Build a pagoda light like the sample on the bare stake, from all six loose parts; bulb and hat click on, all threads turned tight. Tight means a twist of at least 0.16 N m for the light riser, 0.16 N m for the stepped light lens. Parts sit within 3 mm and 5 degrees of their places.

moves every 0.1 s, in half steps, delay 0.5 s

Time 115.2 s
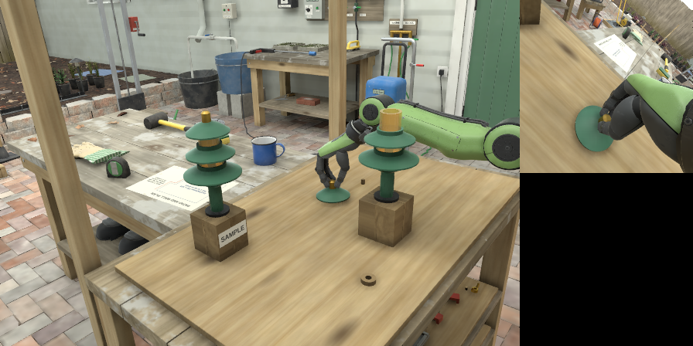C523 R539614510500600500413500549010t516536624i521560626m504561625r488555622e618576455

R496400498498502500500i498485494m500492496r500499500
R498400496
R498400496500502500500
R498400494500504500500
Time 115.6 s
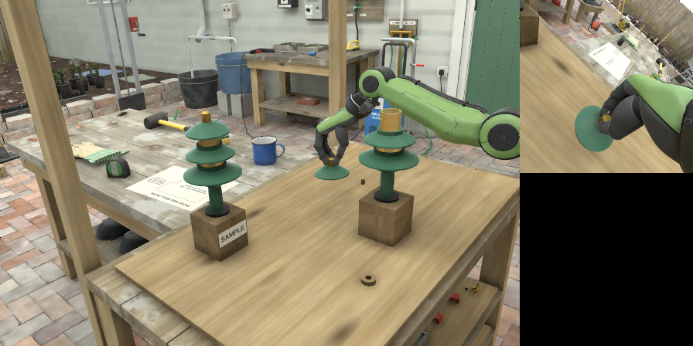C523 R538597510500600499413501549009t515536624i522560625m504561625r488555622e614568458

R500402494
R502402494500504500500
R502402492500504500500
R504406492502504500500
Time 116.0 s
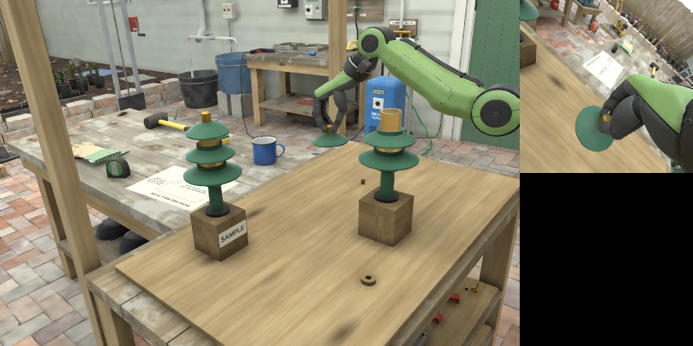C523 R537572509501600499414501551009t515536624i520560625m503560625r488554622e611556460

R504414492502504500500
R504434494502504502500
R502456494
R500478498500502500500
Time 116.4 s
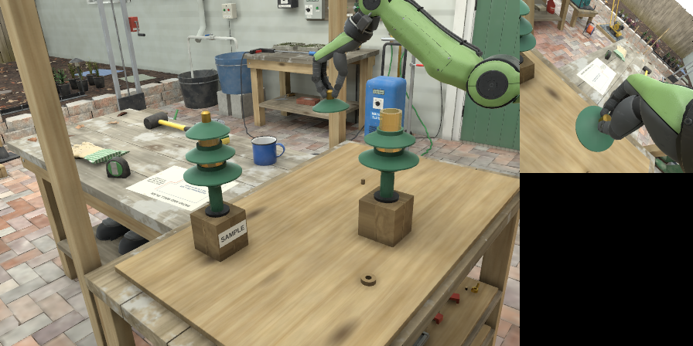C523 R538551508501600499416501553009t515536624i520560625m503560625r488554622e609541462

R500492500
hold
hold
hold
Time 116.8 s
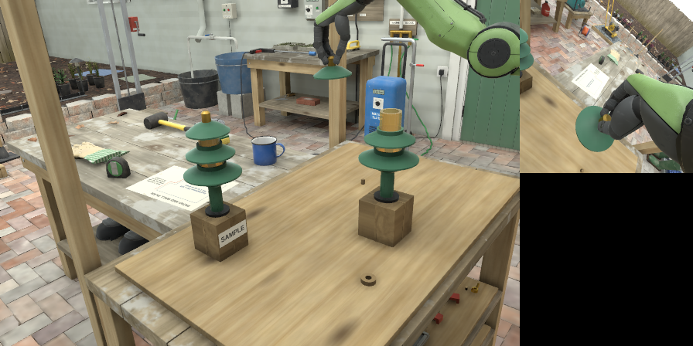C523 R538536507500600500417500556009t515536624i520560625m503560625r488554622e608531462

Rt501522491i500484494
B496500501
B486500504
B472500505
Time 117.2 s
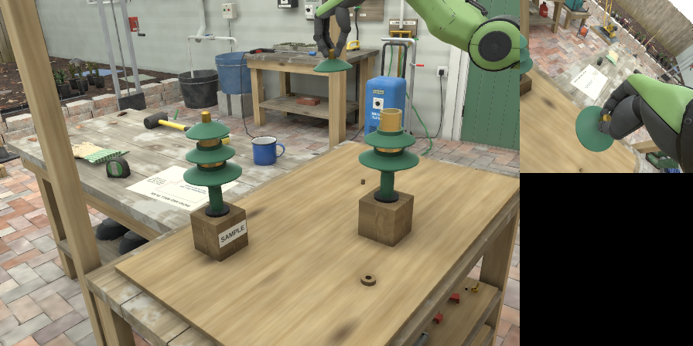C523 R538535507500600500417500556009t515536624i520560625m503560625r488554622e608530462

B458500503
B448501503
B442501506
B441501508
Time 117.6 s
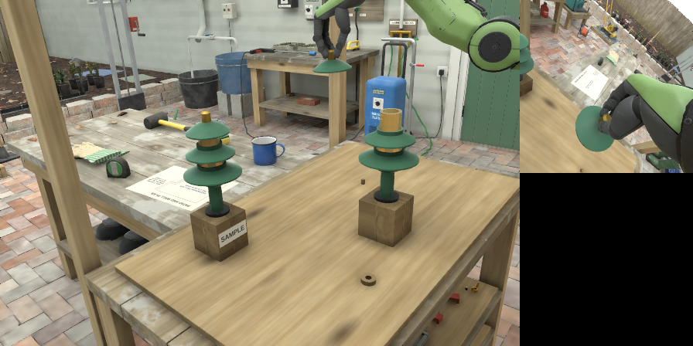C523 R537536502500600499416501554009t515536624i521559625m503560625r488554622e608530460

B445501509
B453501509
B464501507
B478501505
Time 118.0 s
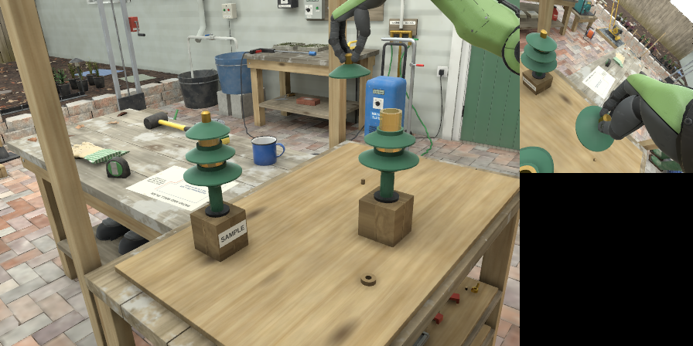C523 R551535481500600500414500552009t515536624i521559625m503560625r488554622e620530443

hold
Rt501521492m501492497
hold
hold
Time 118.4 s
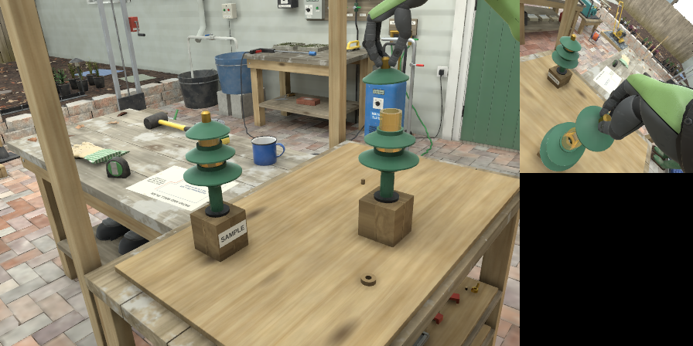C523 R561535464500600500413500550009t515536624i521559625m503560625r488554622e633530426

hold
hold
Rt502520493i499486495
hold
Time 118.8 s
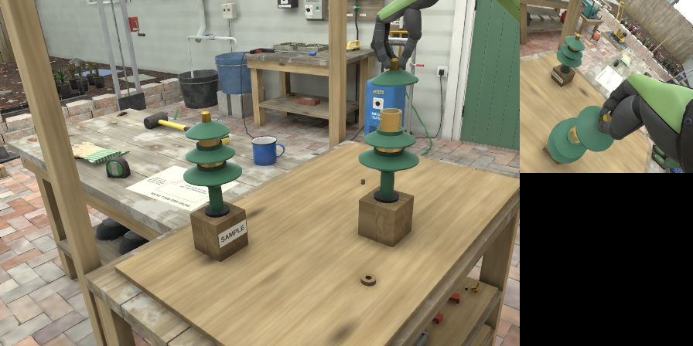C523 R561536465500600500413500550009t514536624i521559625m503560625r488554622e634530425

Rt502519493
Rt502517494i499487495
R500502498t502515495i499488496m501493497 B500500500
R498516498500498500500i499489496
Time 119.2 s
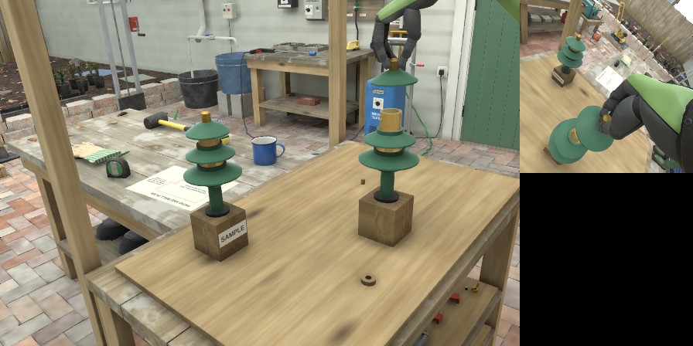C523 R561535464500600500413500549009t514536624i521559625m503560625r488554622e634530425

R498532496500496500500t501514495
R496542496500494500500t501513495i499490496m501494497
R496544494500494500500
R498536494500496500500t502515495
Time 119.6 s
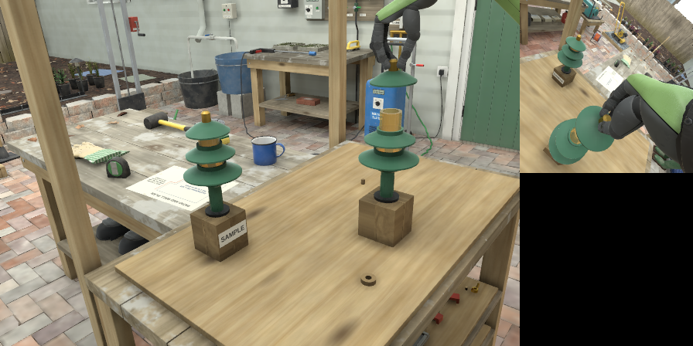C523 R561535464500600500413500549009t514535624i521559625m503560625r488554622e634530425

R500522496500496500500t502520493i500488495m501493497
R500510498t503523492i500486495m501492497
Rt503523491
hold
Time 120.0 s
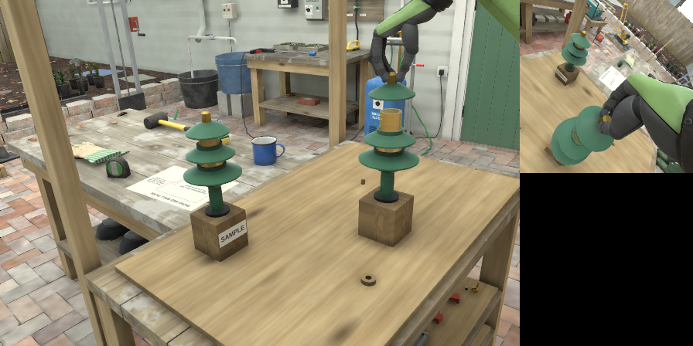C523 R560545463500600500411500546010t514534624i521559625m504560625r488554622e633538424

Rt502520492
Rt502518494i498487495
R502502498502498502500t502516494m500492496
R502506498502496502500t502515495i498488496
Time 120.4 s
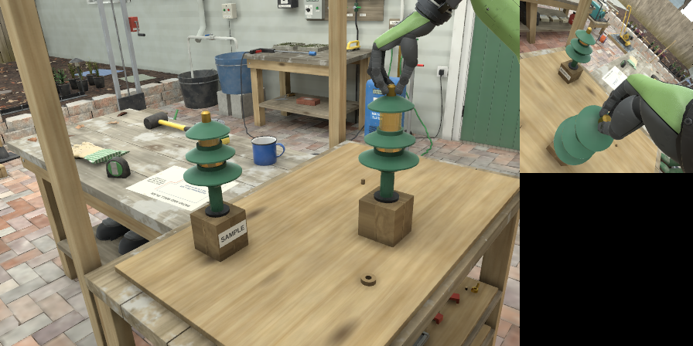C523 R560547462500600500410500544009t515536624i522559625m504560625r488554622e633541424

R502508498502496502500t502514495i499489496m500493497
R502508498502496502500t502515495
R500510498t501515495m500494498
R500508500
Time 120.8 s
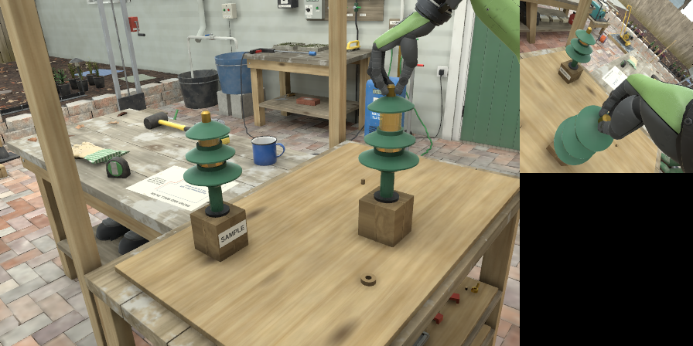C523 R560548462499600501410499544009t515535624i522559625m504560625r488554622e633542424

R500508500
R500508500
R500508500500498500500t502513496i498490496
R500508500
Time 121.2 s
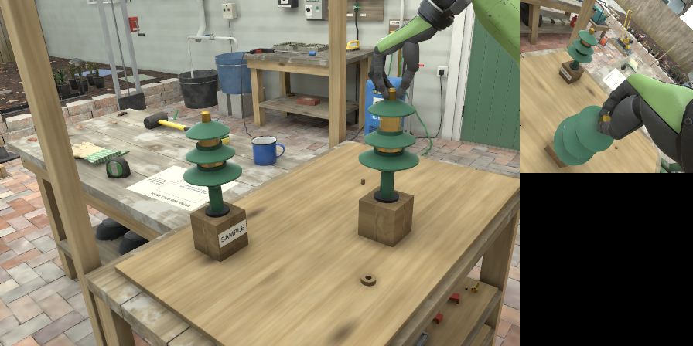C523 R560550462498600502409498542009t515535624i522558625m504560625r488554622e634545423

R500508498i499491496m501495497
R500508500
R500506500t501514495
Rt501518494i499488496m501494498
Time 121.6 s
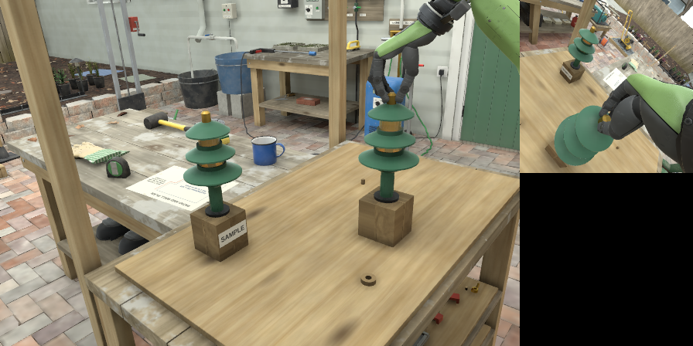C523 R560552462499600502409498541009t515534624i521558625m503559625r488554622e634546423

Rt502522492i499486495m500492497
Rt502522491i499485494
R500506500t502522491
R500510500t502521492
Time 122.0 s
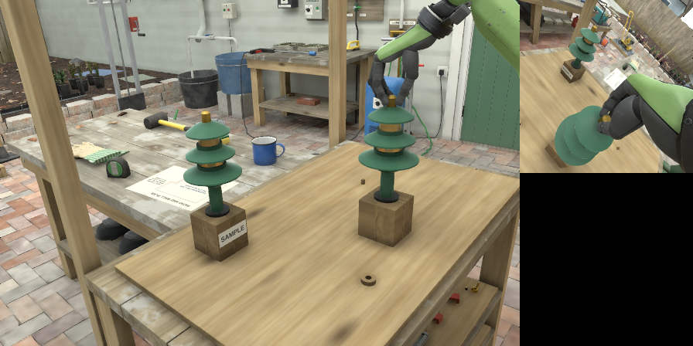C523 R560552462498600502409497541009t516535624i521559625m504560625r488554622e634547423

R500514500
R500518500t501519493
R500522500500498498500
R498524502t501518494i498486495
R498528502
R500532502
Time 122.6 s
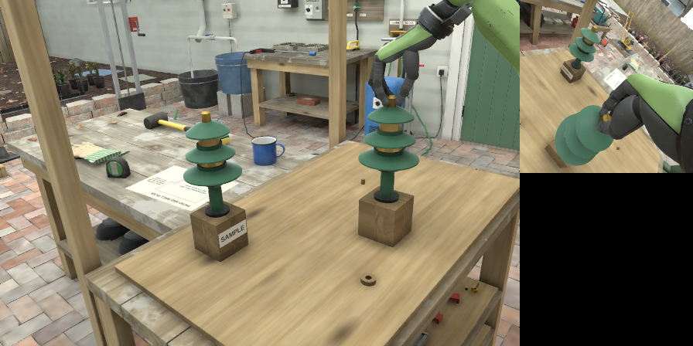C523 R560553462498600503409497541008t516536624i522559625m503559625r488554622e634548423

R500536502t502520492i499488495m501494498
R498540502
R496504504500500498500
R498502504498500496500t503522491i500486495
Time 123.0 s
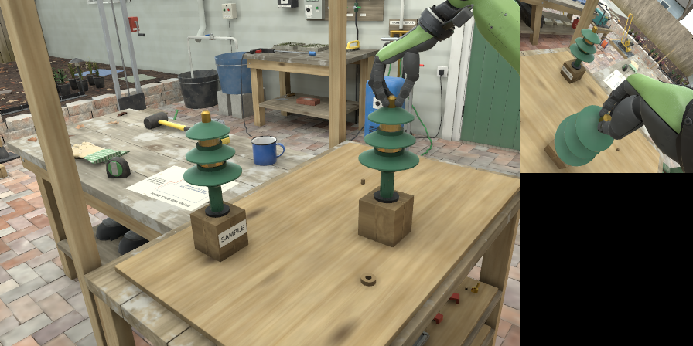C523 R560553462497600504409496540008t515535624i521559625m503559625r488554622e634549423

Rm501492497
hold
hold
hold
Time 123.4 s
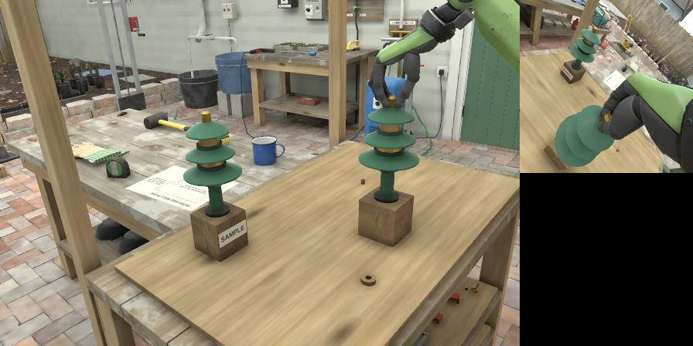C523 R560553462497600504408496540009t515536624i520559625m503560625r488554622e634549422

R498502502500500500500
hold
R500502500
hold
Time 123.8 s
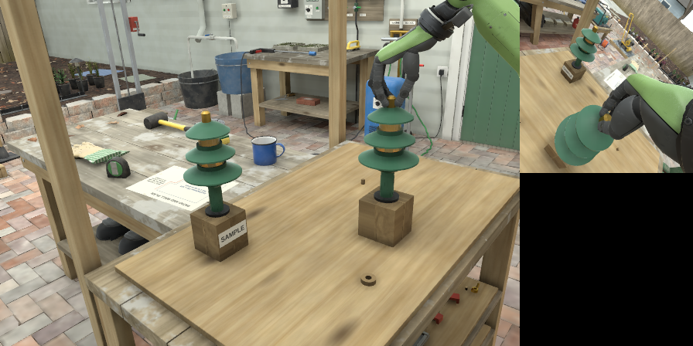C523 R560553462498600503408496540008t516536624i522559625m503560625r488554622e634549423

hold
hold
R500500500
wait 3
Rt502520492i498487495m501493497
Rt501509497i499494498m500497499
Rt500499500i500501500m500501500
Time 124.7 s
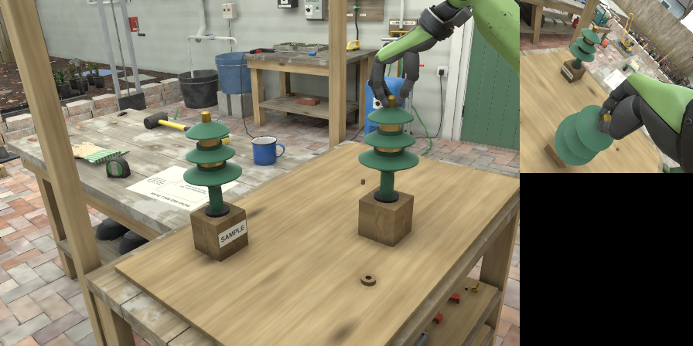C523 R560553462497600503408496540009t516536624i521559625m503560625r488554622e634549423

Rt500498500i501502500m500502500r500502500
Rt500498500i501503500m500503500r500504500
Rt500497500i500504500m500504500r500505500
Rt500495500i500505500m500504500r500510500
Ri499503500r500509500
Rm501501500
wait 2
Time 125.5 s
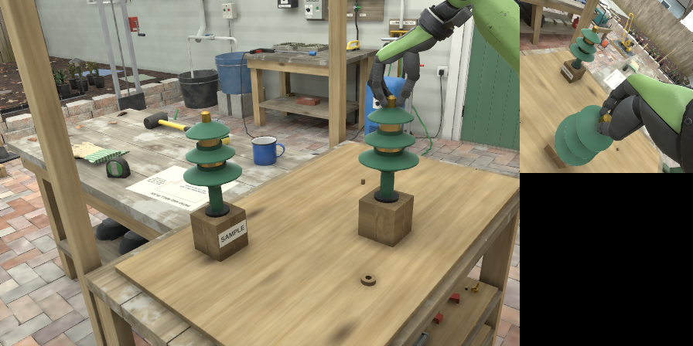C523 R560553462498600503408496540015t516533624i522562625m503563625r488558622e634549423

hold
R498484500498502498500t500496501i500503500m500503500r500503500
R500468502498504498500
R508458504498506500500
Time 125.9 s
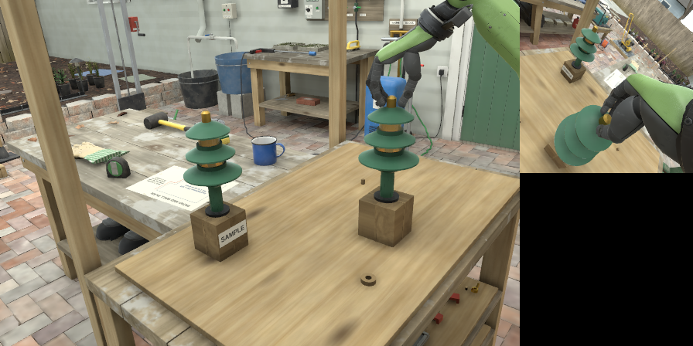C523 R560553462498600503408496540022t515529624i521565625m504566625r488566622e634549423

R520458509498508502500
R539462521498512500500
R557470534498514498500
R567474538498516498500
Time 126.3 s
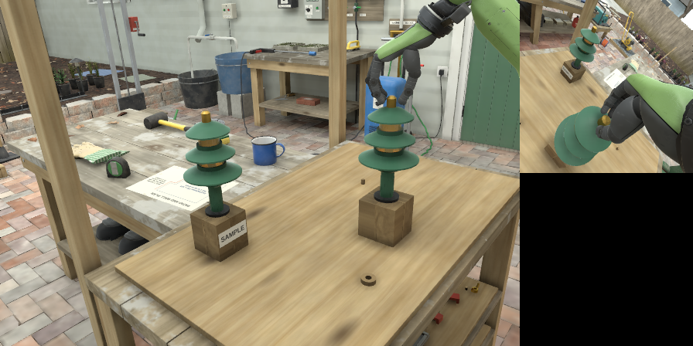C523 R560550462499600502409498541027t515526625i521567625m504568625r488569622e634545423

R565480538498516498500
R551486530498512498500
R533490519498508498500
R516494511
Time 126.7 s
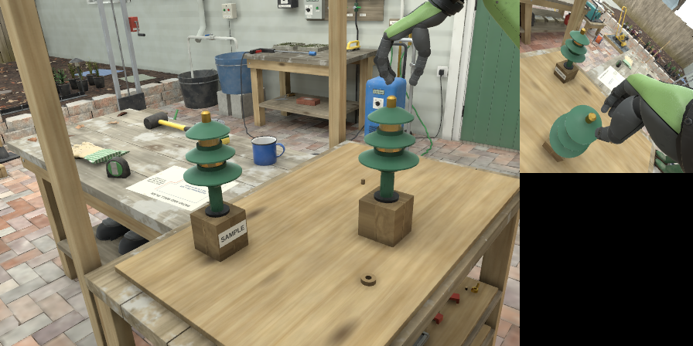C523 R570541467499600501414498550029t515525625i521568625m504569625r488569622e636543427

hold
R502500500
R500500500500500500500
R500500500
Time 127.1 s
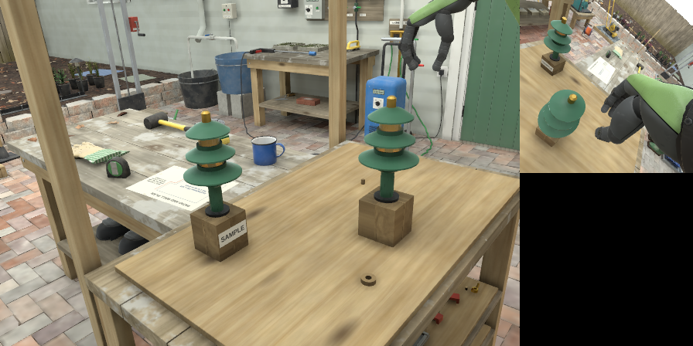C523 R579538472500600500418500557029t515525625i521568625m504569625r488569622e639544432

R500500500
hold
hold
hold
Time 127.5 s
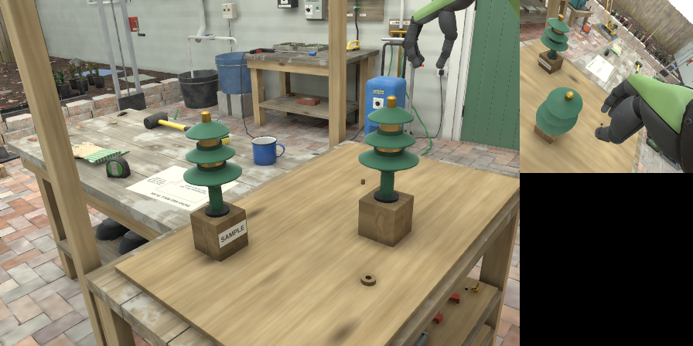C523 R580538473500600500418500557029t515525625i521568625m504569625r488569622e639544432

hold
hold
hold
hold
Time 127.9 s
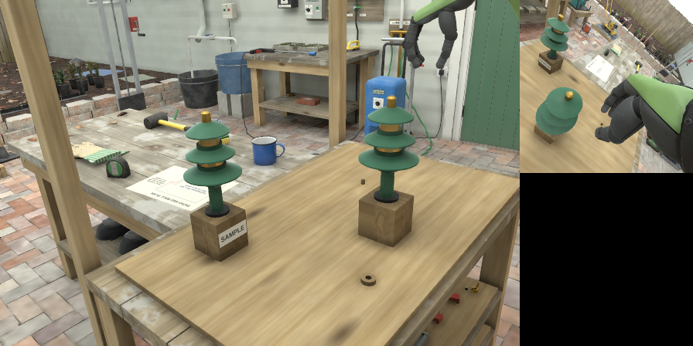C523 R580538473500600500418500557029t515525625i521568625m504569625r488569622e639544432

done
